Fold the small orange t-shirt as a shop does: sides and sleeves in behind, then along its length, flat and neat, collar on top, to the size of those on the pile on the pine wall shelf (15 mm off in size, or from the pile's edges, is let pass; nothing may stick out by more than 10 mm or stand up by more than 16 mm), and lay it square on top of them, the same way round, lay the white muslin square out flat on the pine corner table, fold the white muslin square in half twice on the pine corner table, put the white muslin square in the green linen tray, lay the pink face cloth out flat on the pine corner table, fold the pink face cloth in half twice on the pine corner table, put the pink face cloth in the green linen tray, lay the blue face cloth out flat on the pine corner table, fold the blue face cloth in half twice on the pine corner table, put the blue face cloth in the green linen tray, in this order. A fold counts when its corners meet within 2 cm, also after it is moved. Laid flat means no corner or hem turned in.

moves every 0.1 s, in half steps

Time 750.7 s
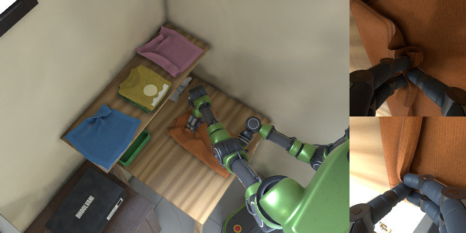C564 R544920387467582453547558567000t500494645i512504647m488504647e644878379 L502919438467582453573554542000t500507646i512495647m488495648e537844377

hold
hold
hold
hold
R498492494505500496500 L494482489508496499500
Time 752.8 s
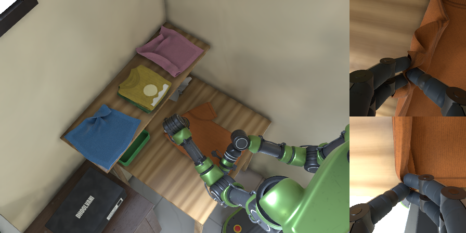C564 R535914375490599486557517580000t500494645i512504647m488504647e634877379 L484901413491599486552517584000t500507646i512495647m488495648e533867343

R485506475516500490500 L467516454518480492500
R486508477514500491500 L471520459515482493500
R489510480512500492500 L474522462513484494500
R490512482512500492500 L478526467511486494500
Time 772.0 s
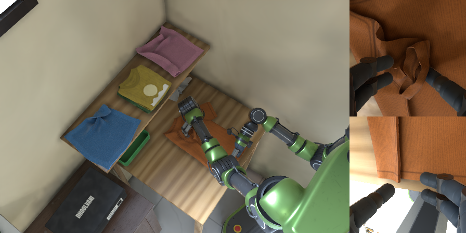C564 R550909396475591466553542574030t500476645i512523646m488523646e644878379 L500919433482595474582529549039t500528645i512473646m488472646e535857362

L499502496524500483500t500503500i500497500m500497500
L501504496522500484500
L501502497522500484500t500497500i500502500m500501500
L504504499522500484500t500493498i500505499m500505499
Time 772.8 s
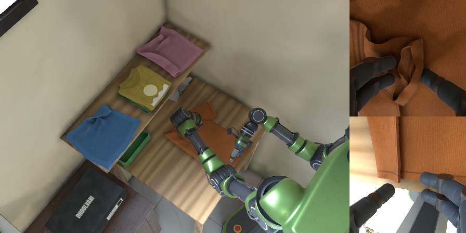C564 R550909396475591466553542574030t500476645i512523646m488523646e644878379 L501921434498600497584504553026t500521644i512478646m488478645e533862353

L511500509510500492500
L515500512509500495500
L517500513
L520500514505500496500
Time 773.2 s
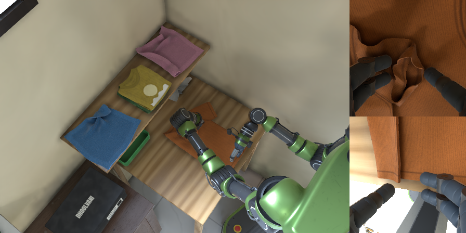C564 R550909396475591466553542574030t500476645i512523646m488523646e644878379 L503921436500600501584499554039t500529645i512472647m488472646e533862353

L520500514
L518500515
L518498517504500499500
L518498517
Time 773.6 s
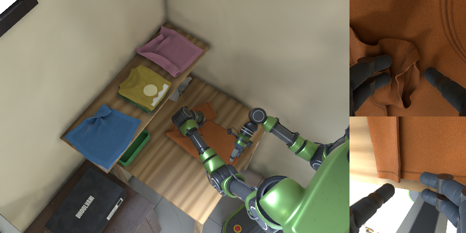C564 R550909396475591466553542574030t500476645i512523646m488523646e644878379 L505921439502600502584497554040t500529645i512472647m488472646e534862354

L518498517
L518496515
L518492515500498500500
L517484513495496504500
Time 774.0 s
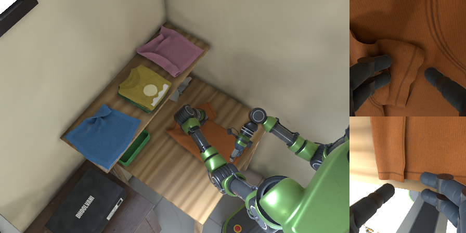C564 R550909396475591466553542574030t500476645i512523646m488523646e644878379 L508921441502600503584497554040t500529645i512472647m488472646e535861355

L515476512492492507500
L514466510487492511500
L511462509483490512500
L511458509482490515500
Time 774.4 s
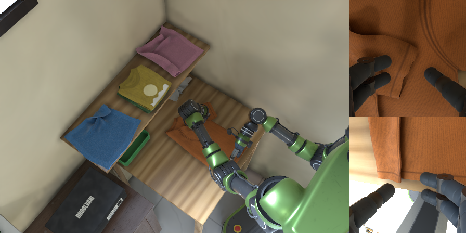C564 R550909396475591466553542574030t500476645i512523646m488523646e644878379 L510916443497600496582505558040t500529645i512472647m488472646e536860357

L511458509482488515500
L511456509482488515500
L510460509482488515500
L507468508
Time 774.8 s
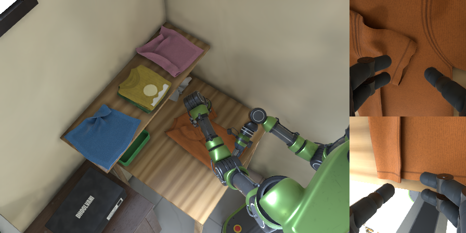C564 R550909396475591466553542574030t500476645i512523646m488523646e644878379 L511910445489598485577517561040t500529645i512472647m488472646e538858362

hold
hold
L501496497
hold
hold
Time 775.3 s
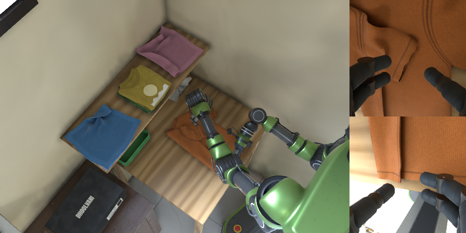C564 R550909396475591466553542574030t500476645i512523646m488523646e644878379 L511908445488598483576520562040t500529645i512472647m488472646e538857364

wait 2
L483506489506492498500
L466512480509486495500
L452518472515480493500
L447522467516478490500
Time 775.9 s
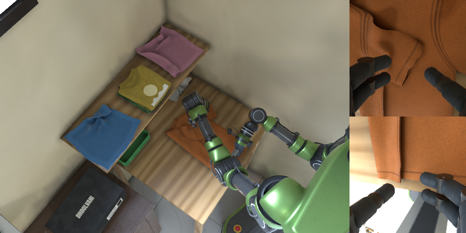C564 R550909396475591466553542574030t500476645i512523646m488523646e644878379 L508910443491599486573516567040t500529645i512472647m488472646e537858361

L444522466518476492500
L444522466518476490500
L445522468518476492500
L447522469516478492500
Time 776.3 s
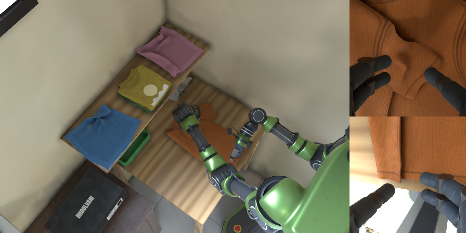C564 R550909396475591466553542574030t500476645i512523646m488523646e644878379 L499914438497600495564506577040t500529645i512472647m488472646e534862353

L460524476513484494500
L476524485
L489524491
L496522495502498499500
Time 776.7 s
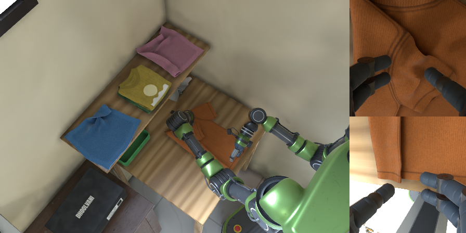C564 R550909396475591466553542574030t500476645i512523646m488523646e644878379 L494918435500600500559500581040t500529645i512472647m488472646e533863350

L497522497
L497522497502500499500
L494516494502500499500
L492508488
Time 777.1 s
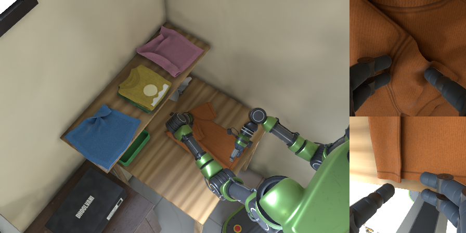C564 R550909396475591466553542574030t500476645i512523646m488523646e644878379 L493921435501600501558499581040t500529645i512472647m488472646e532863349

L489502487
L490500484
L490498484
L490498484
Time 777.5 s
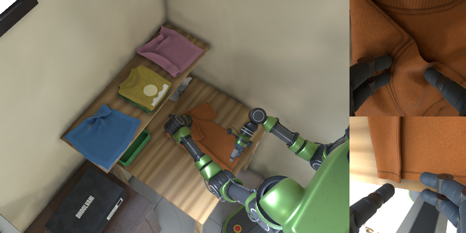C564 R550909396475591466553542574030t500476645i512523646m488523646e644878379 L491922433501600501558498581040t500529645i512472647m488472646e532864348

L489498485
L489500485
L489500485
L489498485
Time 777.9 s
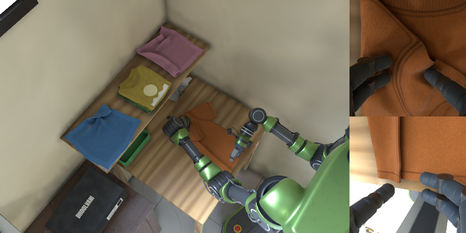C564 R550909396475591466553542574030t500476645i512523646m488523646e644878379 L489922431501600501558498581040t500529646i512472647m488472646e531864347

L489498485
L491498486
L494498489
hold
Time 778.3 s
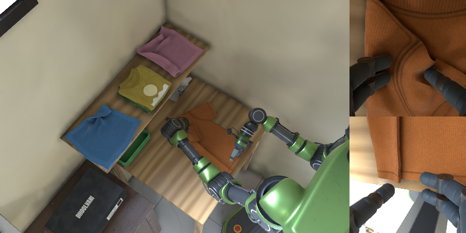C564 R550909396475591466553542574030t500476645i512523646m488523646e644878379 L488922429501600501558498581040t500529646i512472647m488472646e531865346

L499498496
hold
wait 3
L503490501
L504482501
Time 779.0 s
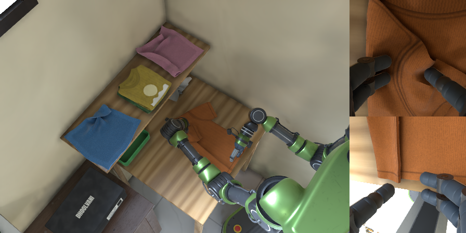C564 R550909396475591466553542574030t500476645i512523646m488523646e644878379 L487922429501600501558498581040t500529646i512472647m488472646e531865346

L507476502
L509476501
L516482503
L525488504
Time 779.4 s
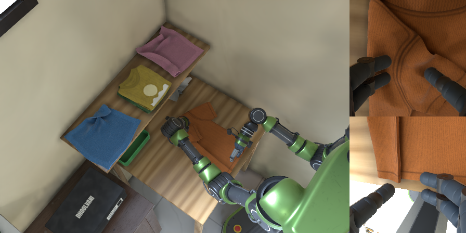C564 R550909396475591466553542574030t500476645i512523646m488523646e644878379 L488918429501600501558498581040t500529646i512472647m488472646e531865346

L531494504
L533496504
L533498504
L533500504
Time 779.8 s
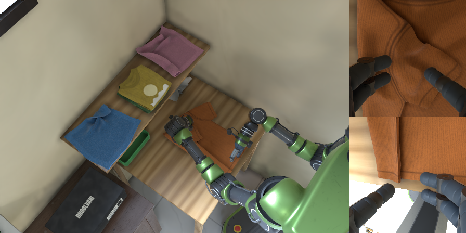C564 R550909396475591466553542574030t500476645i512523646m488523646e644878379 L493918430501600501558499581040t500529646i512472647m488472646e534866345

L526504502
L517508501
L508512499
L504516499
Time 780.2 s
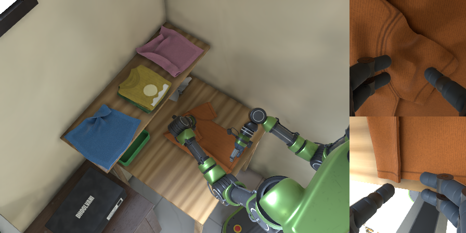C564 R550909396475591466553542574030t500476645i512523646m488523646e644878379 L496919430501600501558499581040t500529646i512472647m488472646e535867345

L503516497
L503516497
L500510494
L494506489
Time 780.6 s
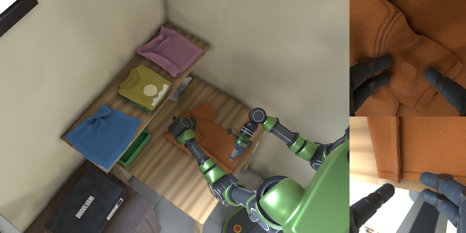C564 R550909396475591466553542574030t500476645i512523646m488523646e644878379 L496921430501600501558498581040t500529646i512472647m488472646e536867344

L491502486
L489500485
L489498485
L490498484
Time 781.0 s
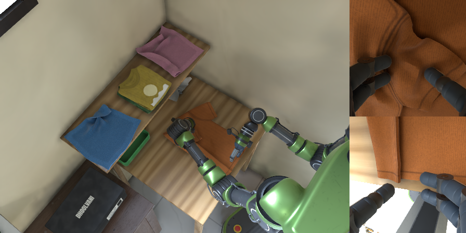C564 R550909396475591466553542574030t500476645i512523646m488523646e644878379 L495922428501600501558498581040t500529646i512472647m488472646e535867343

L490498484
L490498482
L488498483
L489498485
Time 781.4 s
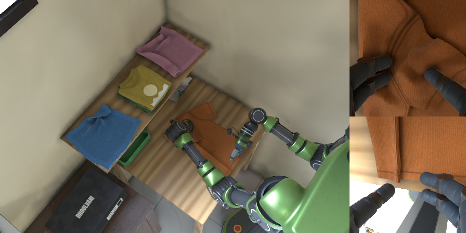C564 R550909396475591466553542574030t500476645i512523646m488523646e644878379 L493922426501600501558498581040t500529646i512472647m488472646e535868342

L489498485
L489498485
L489498485
L490500484
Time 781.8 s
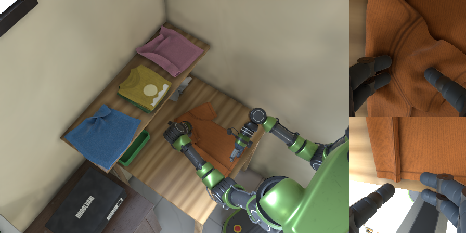C564 R550909396475591466553542574030t500476645i512523646m488523646e644878379 L491922424501600501558498581040t500529646i512472647m488472646e535868341

hold
L497500492
hold
hold
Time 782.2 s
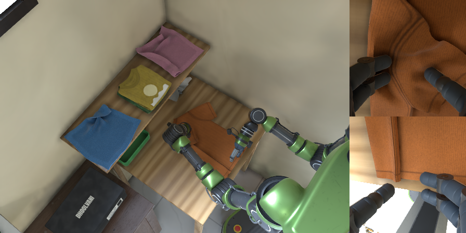C564 R550909396475591466553542574030t500476645i512523646m488523646e644878379 L490922422501600501558498581040t500529646i512472647m488472646e534868341

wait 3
L503490501
L503482501
L501474504
L502474506
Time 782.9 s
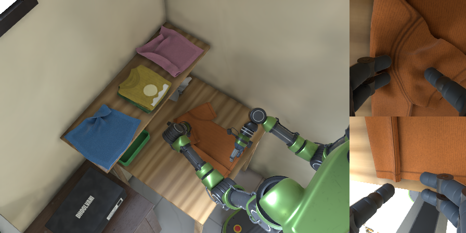C564 R550909396475591466553542574030t500476645i512523646m488523646e644878379 L490920423501600501558498581040t500529646i512472647m488472646e534868341

L497480516
L491488524
L486494532
L483496536
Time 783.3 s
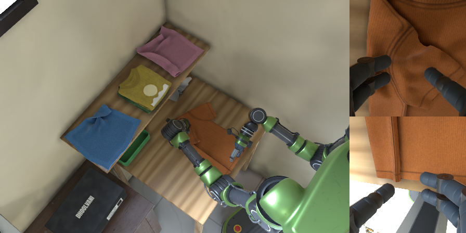C564 R550909396475591466553542574030t500476645i512523646m488523646e644878379 L488918426501600501558498581040t500529646i512472647m488472646e533866344

L483498537
L485498537
L488502527
L493508515
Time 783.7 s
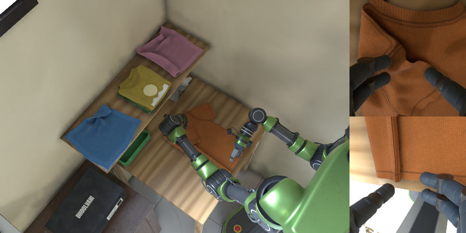C564 R550909396475591466553542574030t500476645i512523646m488523646e644878379 L486918432501600501558499581040t500529646i512472647m488472646e529863349

L496514506
L499514503
L500516500
L500514500
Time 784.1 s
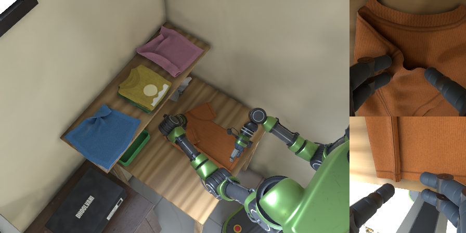C564 R550909396475591466553542574030t500476645i512523646m488523646e644878379 L485921433501600501558498581040t500529646i512472647m488472646e528862350

L496510495
L493506492
L492500488
L491500486
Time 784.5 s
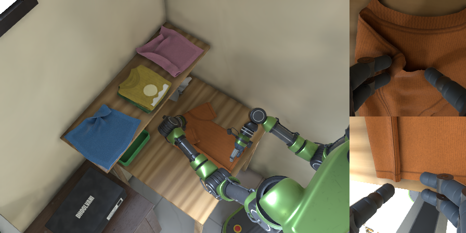C564 R550909396475591466553542574030t500476645i512523646m488523646e644878379 L484922432501600501558498581040t500529646i512472647m488472646e528862349

L489498485
L489498485
L489498485
L490498484
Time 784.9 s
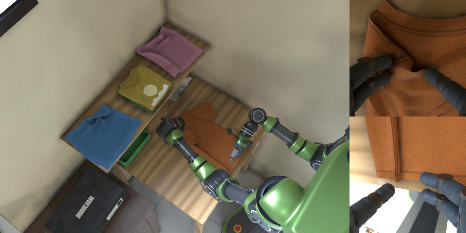C564 R550909396475591466553542574030t500476645i512523646m488523646e644878379 L482922429501600501558498581040t500529646i512472647m488472646e527862348

L490498484
L491498486
L492500490
hold
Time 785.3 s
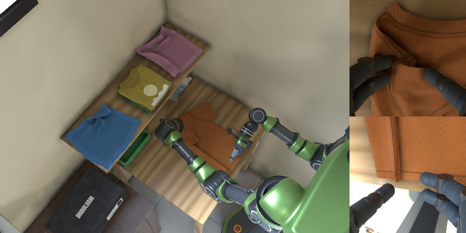C564 R550909396475591466553542574030t500476645i512523646m488523646e644878379 L481922428501600501558498581040t500529646i512472647m488472646e527862347

hold
L501498497
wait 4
R503498503503500497500 L504490499
R504496507509500495500 L506480500
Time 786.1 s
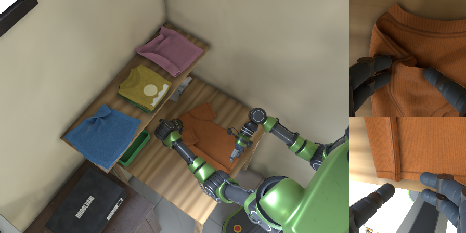C564 R550909396475591466553542574030t500476645i512523646m488523646e644878379 L480922427501600501558498581040t500529646i512472647m488472646e527862347

R506496513512500492500 L511472501
R510494516514500491500 L518470502500502500500
R513496521514500491500 L530468507500504500500
R517494524515500489500 L541468514498506501500
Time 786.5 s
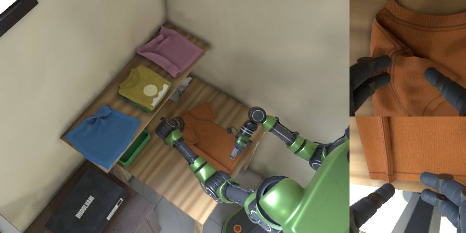C564 R551908398480594472555534576030t500476645i512523646m488523646e643877380 L483918428501600501559498581040t500529646i512472647m488472646e528863347

R518494528515500489500 L551466521498508501500
R519494532517500488500 L559466524498510501500
R522496533517500488500 L563468529498510501500
R522496533517500488500 L564472533498510501500
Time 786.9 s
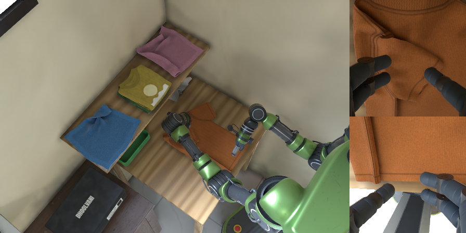C564 R554908403486597480556524579030t500476645i512523646m488523646e642877381 L491913432500600500563499578040t500529646i512472647m488472646e531864348

R524496532514500491500 L562476540500512500500
R523498530512500492500 L561480549500512500500
R523498530510500492500 L558484558500512500500
R521498531508500493500 L558488565500512500500
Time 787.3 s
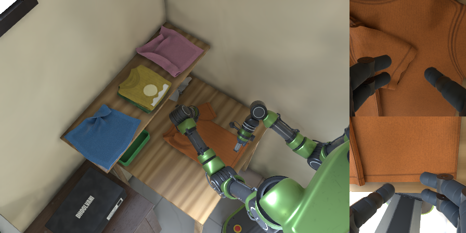C564 R558907408491599487557516580030t500476645i512523646m488523646e641877381 L500909439500600500567500574040t500529646i512472647m488472646e534862353

R521498531509500495500 L557492567500514500500
R523498530509500495500 L557492569500514500500
R522498528509500495500 L557492569500512500500
R522500528508500493500 L557490569502512499500
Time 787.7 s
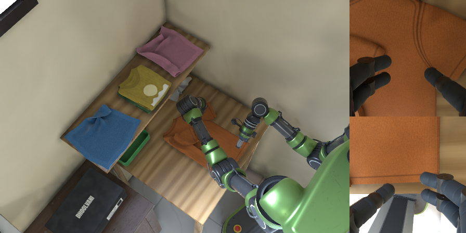C564 R561907414494599491558511581030t500476645i512523646m488523646e641877382 L509908450500600499572500569040t500529646i512472647m488472646e535858361

R520500529507500496500 L557490567502512499500
R520500529507500496500 L554492564502512499500
R515498520505500496500 L539494546
hold
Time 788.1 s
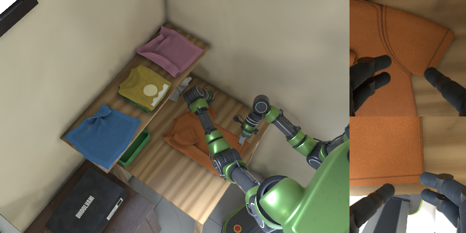C564 R564907418496600495558506581030t500476645i512523646m488523646e640877382 L517907460500600500577500564040t500529646i512472647m488472646e536852369

L510496509
hold
hold
hold
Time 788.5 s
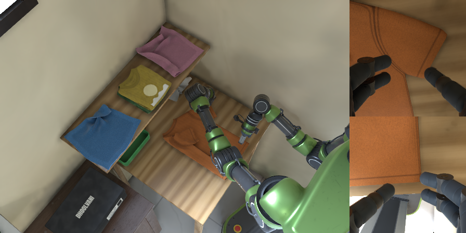C564 R564907419497600496558506581030t500476645i512523646m488523646e640877383 L518907461500600500577500564040t500529646i512472647m488472646e537851370

R504508499t500499500 L506506504499500503500t500496500i500504500m500504500
R504514499t500503499i500497499m500497499 L511514509497498503500t500495500i500505500
R506520498t500501500i500499500m500499500 L517518513495496504500t500495500m500504500
R506522498t500504499i500497499m500497499 L520520514495496504500t500499500i500501500m500501500
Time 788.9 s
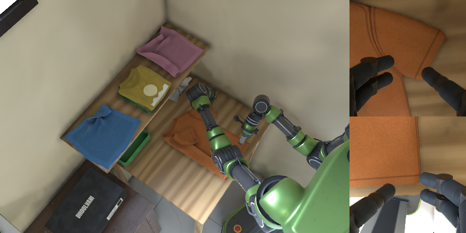C564 R565909419497600495558506581028t500477645i512522646m488522646e641877382 L519909463499600498576502565032t500525645i512476647m488475646e537850371

R505522496t500508498i500494499m500494499 L519522513495496504500t500494498i500505499m500505499
R505524496t500499501i500501501m500501501 L520522514496496506500t500499500i500501500m500502500
R507524496t500498501i500502501m500502501 L518522515496496506500t500495499i500504499m500503500
R507524496 L518522515497496503500t500501501i500500501m500500501
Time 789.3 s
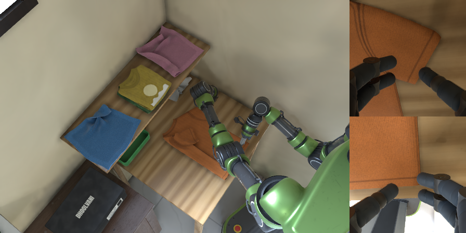C564 R566913419497600495558505581025t500479645i512520646m488520646e642877381 L522913465497600495575505566027t500522645i512478646m488478646e539847375

R506526498 L515526512499496503500
R501530497 L513530508
R499534498 L511534507i500499500
R501536497 L510534503500500500500
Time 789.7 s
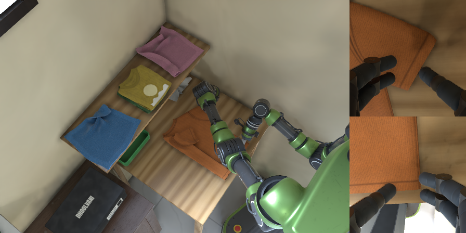C564 R566917419497600495558506581027t500477645i512522647m488522647e643877380 L524917467496600494574507567027t500523645i512478647m488478647e539844377

R501528497 L507528502
R501522497 L504518499
R499514498 L501512497
R499512498 L501508497
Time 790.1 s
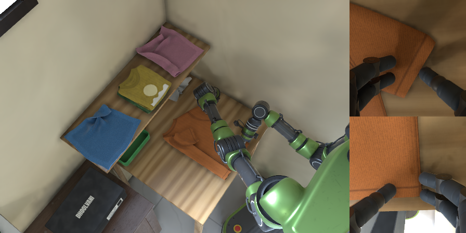C564 R566922419497600495558506581027t500477645i512522647m488522647e644878380 L525921468496600494574507567028t500523645i512478647m488478647e539842379

R499510498 L501508497
R501510497 L501508497
hold
hold
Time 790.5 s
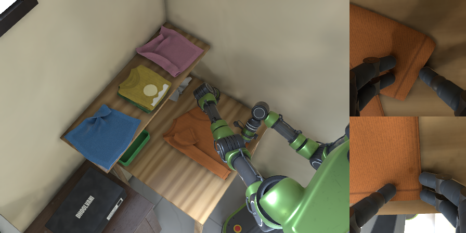C564 R566923419497600495558506581027t500477645i512522646m488522646e644878380 L525923468496600494574507567028t500523645i512478647m488478647e539841380

L501500496
Lt500501500
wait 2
R499502496t500504500i500496500m500495500 L498500494t500496500i500505500m500506500
R498502494 L496500493
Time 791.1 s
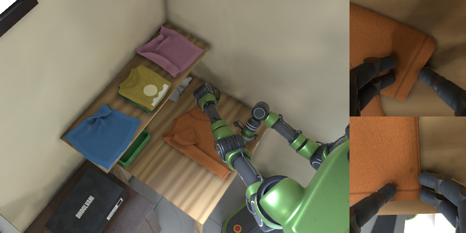C564 R566923418497600496558505581025t500479645i512521646m488520646e644878380 L525923468496600495574507567025t500522645i512479647m488480647e539841380

R495502491i500495500 L495500491i500505500
R494502489t500504500i500496500m500495500 L492500490t500495500i500506500m500506500
R494502489t500504500i500496500m500496500 L492500490i500506500m500506500
R494500489t500504500i500496500m500496500 L492500490t500496500m500506500
